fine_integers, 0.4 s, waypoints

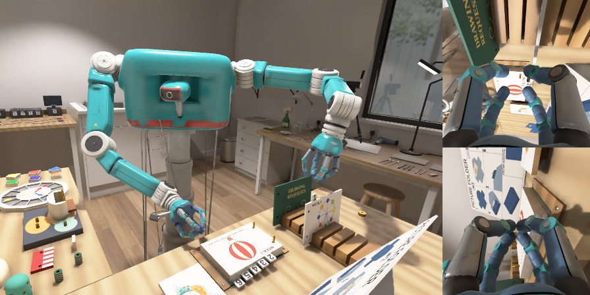R 499 43 56, 88 47 -8, -36 54 -76, 7, tips 0 -10 120, 10 0 119, 0 10 119, -11 0 120. L 484 388 204, -1 -22 -97, 33 92 -21, 30, tips 0 22 123, 21 0 123, 0 -22 123, -21 0 123. Base. Camera 1086 -28 477, -94 20 -29, 19 98 5
49937,4278,5602,-10397,12875,-2791,665,0,-996,11975,961,0,11924,0,1009,11933,-1068,0,11953,48424,38816,20410,5111,30505,-3489,2976,0,2165,12288,2133,0,12298,0,-2151,12314,-2144,0,12299,0,0,0

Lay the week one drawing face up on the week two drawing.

49430,4492,9856,-11619,8271,-7051,2881,0,-2134,12307,2106,0,12279,0,2022,12239,-2032,0,12268,47395,45986,17874,5367,29344,-1223,2993,0,2174,12287,2125,0,12296,0,-2138,12310,-2156,0,12295,-3,0,4
